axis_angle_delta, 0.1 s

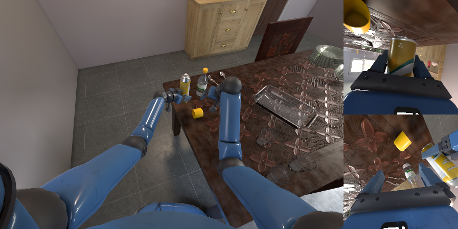R 661 -173 196, 48 10 -87, 18 96 22, 94. L 778 -34 109, 62 -62 -49, 71 70 0, 64. Camera 105 5 772, 61 4 -79, 7 -100 0

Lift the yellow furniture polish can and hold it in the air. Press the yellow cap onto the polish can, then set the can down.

right position: 0.4 0.4 -1.3; rotation: 0.35 0.59 -0.73 8.9
left position: 0.6 1.4 0.2; rotation: 0.01 0.30 0.95 0.2; gripper: 5.5
